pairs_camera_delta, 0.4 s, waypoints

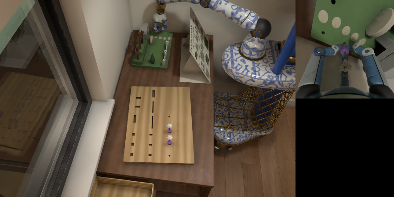R 81 -496 1927, -2 57 82, -99 -14 8, 18, tips 0 -17 146, 14 8 147, -16 9 146. Base. Camera 1299, -4 -61 -79

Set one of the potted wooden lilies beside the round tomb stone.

position x=+0 y=+2 z=+3 rotation rx=+0.1 ry=-0.1 rz=+0.1 grip=-15 thumb thumb_x=+0 thumb_y=+6 thumb_z=-2 index index_x=-8 index_y=-4 index_z=-3 middle middle_x=+7 middle_y=-5 middle_z=-3 | base forward=+0 left=+0 turn_left=+0.0
